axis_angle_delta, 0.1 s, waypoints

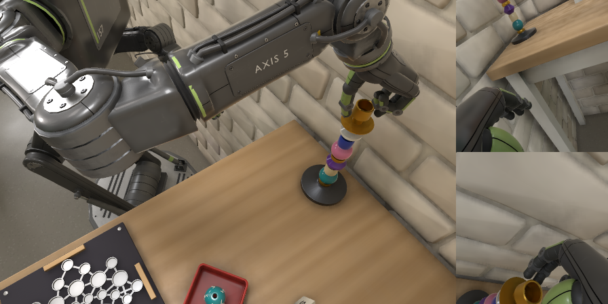R 618 -238 1167, -2 -2 -100, 96 29 -2, 38, tips 15 20 124, 24 73 125, 6 73 125, -10 40 65, -21 38 59. L 288 -8 862, 16 -28 -95, -87 41 -27, 96, tips 15 12 123, 21 -106 124, 4 -106 125, -13 -107 122, -28 -104 102. Base. Camera 434 -613 1553, -6 56 -83, 99 11 1

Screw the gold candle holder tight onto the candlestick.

right position: 0.1 0.0 0.0; rotation: 0.03 0.00 1.00 24.0; gripper: 2.8; thumb: 0.1 0.5 -0.1; index: 0.0 -0.1 0.0; middle: 0.0 -0.2 -0.1; ring: 0.0 0.1 0.1; little: 0.0 0.0 0.0
left position: 0.1 0.1 0.0; rotation: 0.83 0.28 -0.48 0.4
base: 0.0 0.0 0.0
